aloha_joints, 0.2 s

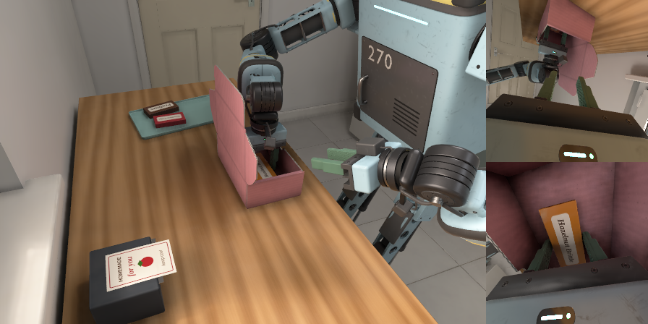R joints 77 17 -83 94 65 -90 -14, 426 -31 879, 1 0 -100, 100 0 1, 59. L joints 17 36 6 127 91 -72 141, 396 198 1058, 35 -86 -36, 93 37 2, 39. Torso joints 494. Base. Camera 727 626 1434, -28 -75 -60, -94 35 1
[0.295, 0.636, 0.101, 2.219, 1.592, -1.259, 2.452, 0.35, 1.351, 0.298, -1.452, 1.643, 1.129, -1.577, -0.251, 0.54, 0.494, 0.000, 0.000, 0.000]

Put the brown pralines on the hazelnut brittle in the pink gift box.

[0.296, 0.637, 0.100, 2.220, 1.592, -1.260, 2.455, 0.35, 1.352, 0.298, -1.448, 1.638, 1.139, -1.578, -0.257, 0.58, 0.494, 0.000, 0.000, 0.000]
